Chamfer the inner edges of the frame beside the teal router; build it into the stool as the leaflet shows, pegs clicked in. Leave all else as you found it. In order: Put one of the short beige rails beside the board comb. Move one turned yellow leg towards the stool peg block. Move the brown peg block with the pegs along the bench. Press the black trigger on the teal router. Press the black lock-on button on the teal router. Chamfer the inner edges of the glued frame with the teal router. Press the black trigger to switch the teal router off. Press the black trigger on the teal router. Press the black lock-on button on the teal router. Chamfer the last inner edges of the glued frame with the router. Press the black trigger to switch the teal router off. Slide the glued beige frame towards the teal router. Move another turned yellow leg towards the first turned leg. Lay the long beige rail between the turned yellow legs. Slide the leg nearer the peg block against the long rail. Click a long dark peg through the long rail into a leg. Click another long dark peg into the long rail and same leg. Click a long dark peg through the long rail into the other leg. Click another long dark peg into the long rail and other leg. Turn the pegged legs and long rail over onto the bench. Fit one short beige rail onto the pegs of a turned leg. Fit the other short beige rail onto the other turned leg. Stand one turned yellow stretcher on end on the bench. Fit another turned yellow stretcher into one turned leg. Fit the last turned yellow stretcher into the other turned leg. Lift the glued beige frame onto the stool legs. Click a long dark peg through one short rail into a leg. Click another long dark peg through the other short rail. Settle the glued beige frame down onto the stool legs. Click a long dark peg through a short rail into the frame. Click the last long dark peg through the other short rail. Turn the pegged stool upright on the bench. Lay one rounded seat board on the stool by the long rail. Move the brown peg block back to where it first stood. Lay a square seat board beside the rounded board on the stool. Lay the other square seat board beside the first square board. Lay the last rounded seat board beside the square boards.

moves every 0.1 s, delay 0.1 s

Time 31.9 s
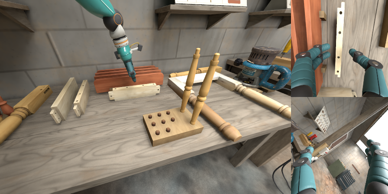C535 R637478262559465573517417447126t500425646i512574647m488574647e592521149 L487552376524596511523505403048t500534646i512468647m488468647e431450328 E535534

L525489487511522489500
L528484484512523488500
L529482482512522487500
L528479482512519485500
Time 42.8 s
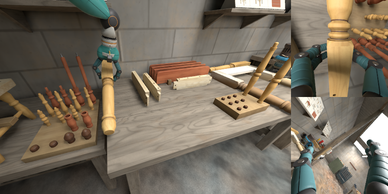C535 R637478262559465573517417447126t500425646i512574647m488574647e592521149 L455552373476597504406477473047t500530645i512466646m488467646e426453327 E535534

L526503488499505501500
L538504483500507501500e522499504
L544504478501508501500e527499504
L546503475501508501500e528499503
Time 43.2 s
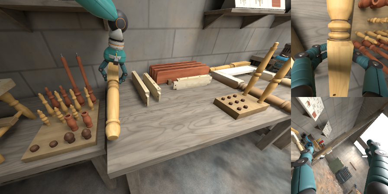C535 R637478262559465573517417447126t500425646i512574647m488574647e592521149 L465554368475597505405476479047t500530645i512466646m488467646e432453328 E535534

L546501474501508500500e529499502
L545500471502507500500e531501502
L543498471503506501500e531500500
L542497468503505501500e534498498
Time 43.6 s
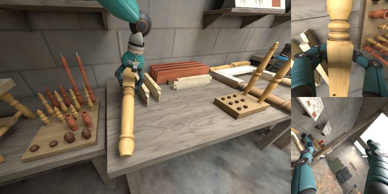C535 R637478262559465573517417447126t500425646i512574647m488574647e592521149 L485555357475596511404476490047t500530645i512466646m488467646e445453329 E535534

L542494467504503501500e535496496
L541491466505502501500e537496494
L539490467506501501500e537496492
L542489476505502499500e536497490
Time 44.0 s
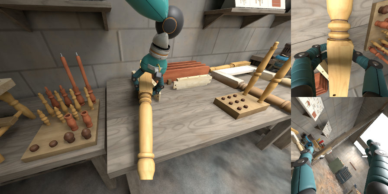C535 R637478262559465573517417447126t500425646i512574647m488574647e592521149 L504553342473595519404474493047t500530645i512466646m488467646e461451328 E535534

L545490483503502498500
L547495488499500497500
L548503487495497495500
L544510480492490493500
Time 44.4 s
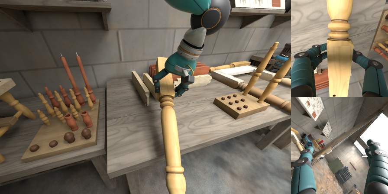C535 R637478262559465573517417447126t500425646i512574647m488574647e592521149 L523550334476594524403477494047t500530645i512466646m488467646e476452323 E535534

L539514475490485492500e521521490
L528514477491485493500
L518510483493488494500
L508506491496493497500
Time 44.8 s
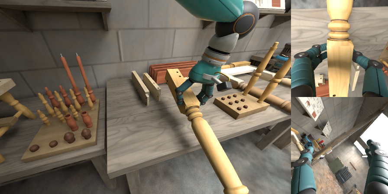C535 R637478262559465573517417447126t500425646i512574647m488574647e592521149 L540556324483598508404485478046t500530645i512467646m488467646e486462319 E535534

L503501497
hold
hold
E498500
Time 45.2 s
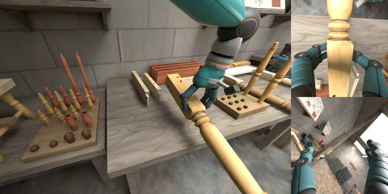C535 R637478262559465573517417447126t500425646i512574647m488574647e592521149 L543558322485599504405486472046t500530645i512467646m488467646e486464318 E535534

E482501
E452501
E419502
E394502
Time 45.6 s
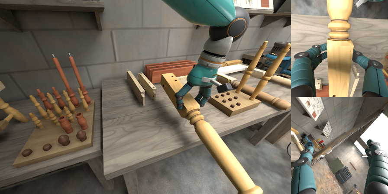C535 R634478272554465577521417448126t500425646i512574647m488574647e598521156 L536558325484599502407486465046t500530645i512467646m488467646e480464317 E531535

E387502
E400502
E430501
hold
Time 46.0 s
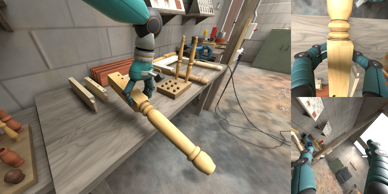C535 R600478326514465593541417463126t500425646i512574647m488574647e619521206 L489558330485599495432486428046t500530645i512467646m488467646e442464298 E505535

hold
hold
hold
Lt500471490m500527492
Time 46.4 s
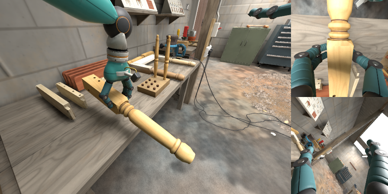C535 R587478338502465594546417469126t500425646i512574647m488574647e621521222 L476558327486599493442486419046t500530645i512467646m488467646e433464290 E497535

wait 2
L500502500499500498500
L499509500497500497500
L499515501496500495500
L499520501495500494500
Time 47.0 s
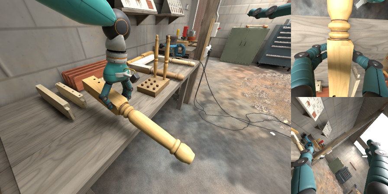C535 R587478338501465594546417469126t500425646i512574647m488574647e621521222 L475560327488599492442486420046t500530645i512467646m488467646e433466289 E497535

L499522501494499493500
L500521500493499492500
L500519501494500494500
L499516501496500496500
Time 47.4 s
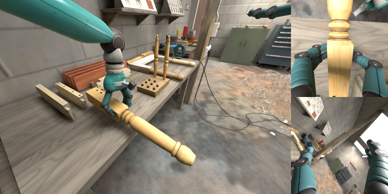C535 R587478338502465594546417469126t500425646i512574647m488574647e621521222 L475570327498598482441484421046t500530645i512467646m488467646e433476288 E497535

L500514500498500497500
L500511500
L500507500
L500504501
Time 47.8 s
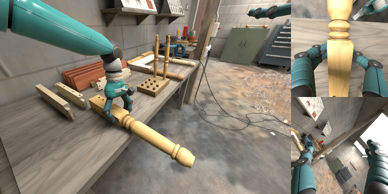C535 R587478338501465594546417469126t500425646i512574647m488574647e621521222 L475577327502598478441484421046t500530645i512467646m488467646e436483287 E497535

L500503500
hold
L500502500
hold
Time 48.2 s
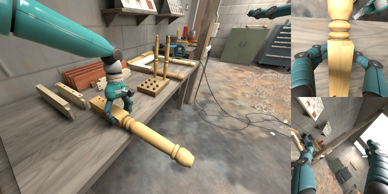C535 R587478338501465594546417469126t500425646i512574647m488574647e621521222 L475578328502598479440484421046t500531645i512467646m488467646e436484287 E497535

Lt500471490i500523494m500524493
L500503500t500486497i500511498m500512498
Lt500501500i500500501m500500501
Lt500501500i500498500m500498500
Lt500502500i500497500m500497500
Lt500502500i500496500m500496500
Lt500509500i500492500m500492500
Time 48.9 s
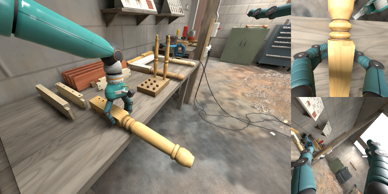C535 R587478338501465594546417469126t500425646i512574647m488574647e621521222 L475578328502598479441484421052t500534645i512465646m488465646e437485287 E497535

Lt500509500i500494500m500494500
hold
Lt500502500i500498500m500498500
hold
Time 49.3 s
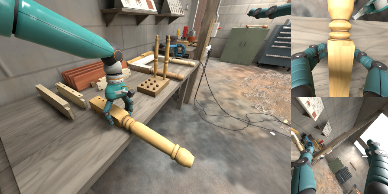C535 R587478338501465594546417469126t500425646i512574647m488574647e621521222 L475578328502598479441484421067t500543645i512458646m488458646e437485287 E497535

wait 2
L500499500
Le500496502
L500497500
L500494500
L500488501
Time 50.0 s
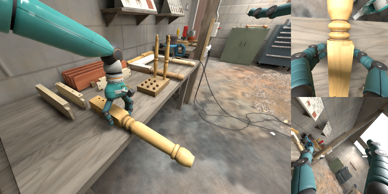C535 R587477338502465594546417469126t500425646i512574647m488574647e621521222 L475577327502598479440484421067t500543645i512458646m488458646e436483287 E497535

L500482500
L500475501
L499470502
L499469503
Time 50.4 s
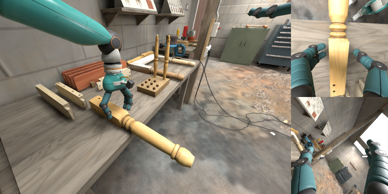C535 R587477338501465594546417469126t500425646i512574647m488574647e621521222 L475568328502598479441484421067t500543645i512458646m488458646e433478288 E497535

L500471504e497480502
L500481504
L500492502
hold
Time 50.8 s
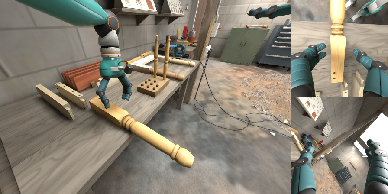C535 R587478338501465594546417469126t500425646i512574647m488574647e621521222 L475558329502598479441484421067t500543645i512458646m488458646e431470289 E497535

L500500500
hold
Lt500505501i500496501m500496501
Lt500521500i500479500m500479500
Lt500541492i500458493m500458493
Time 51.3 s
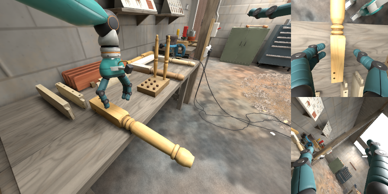C535 R587478338502465594546417469126t500425646i512574647m488574647e621521222 L475558329502598479441484421072t500545646i512456647m488456647e431470289 E497535

Lt500549483i500452486m500452486
Lt500539481i500460482m500460482
Lt500522486i500476486m500477486
Lt500507494i500489492m500489492
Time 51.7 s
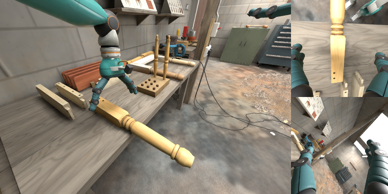C535 R587478338501465594546417469126t500425646i512574647m488574647e621521222 L475558329502598479441484421126t500595632i512405634m488405634e431470289 E497535

Lt500504496
Lt500501498i500500499m500501501
L503494500500504498500t500493506i500510506m500511507
R500500501 L507484500500510495500t500488510i500513509m500513509
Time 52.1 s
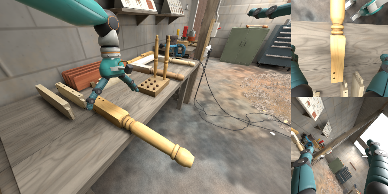C535 R587478338501465594546417469126t500425646i512574647m488574647e621521222 L475558329502598479440484422126t500600627i512400630m488399630e431470289 E497535

R500500502500500499500 L511475500500516492500t500488510i500513509m500512508
R500501502 L513469499500521490500t500489508i500511507m500510506
R500501502 L514467499501524489500t500495504i500507504m500507504
R499500502500500499500 L514467499502526490500t500498501e499485501
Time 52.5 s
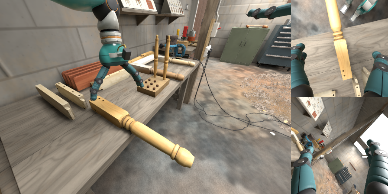C535 R587478339501465594545417469126t500425646i512574647m488574647e621521222 L480546329509597478420493441126t500587638i512415640m488414639e429466289 E497535

R499500502 L513471499502526492500t500493503i500507503m500507503e502485501
R500501502500499499500 L511474500503526494500t500497502i500502501m500502501e504488501
R501501503 L510478500503527496500t500493503i500505502m500505502e507491501
R501500502500500499500 L509482501504526498500t500490504i500507503m500507503e511491501
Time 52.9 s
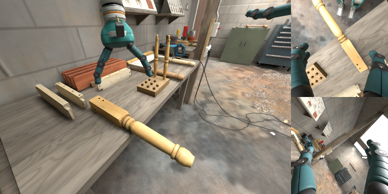C535 R586478340500465594544416469126t500425646i512574647m488574647e621520223 L486533329510597478403505477126t500582641i512419642m488419642e429460289 E497535

R500501502 L508490502504526501500t500503499i500497499m500498499e515494502
R499501502500500499500 L507495504504526504500e520495502
R500502502 L504501506504522507500m500494498
R500499502 L502502507504516507500
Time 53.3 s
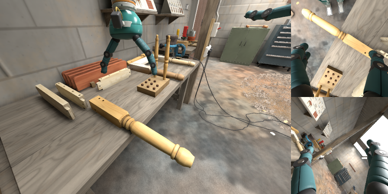C535 R586478341500465594543415469126t500425646i512574647m488574647e621520224 L489529330499598482402502517126t500583641i512418642m488419642e436457290 E497535

R500500501 L501504504503510505500
R499500500500500499500
R500500500
hold
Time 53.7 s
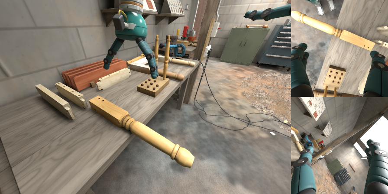C535 R586478341499465594542415469126t500425646i512574647m488574647e621520224 L489530332491599486405495530126t500585640i512417641m488417641e441457290 E497535

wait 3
B500497502
B500492506
B500487510
B500482513
